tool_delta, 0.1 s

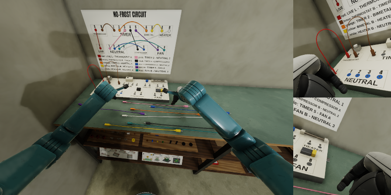R 157 389 410, -20 96 22, 47 -10 88, 14, tips 15 27 124, 15 67 125, 7 44 74. L -211 399 466, 6 93 36, 68 23 -70, 14, tips 15 -27 125, 15 -67 126, 6 -44 74. Base. Camera 525, 0 66 75, 100 0 0

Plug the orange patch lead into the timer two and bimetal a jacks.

R469516497500485493501t500500500i500501500m500500500 L513516504500487514501t500501500i500499500m500500500 B500500500
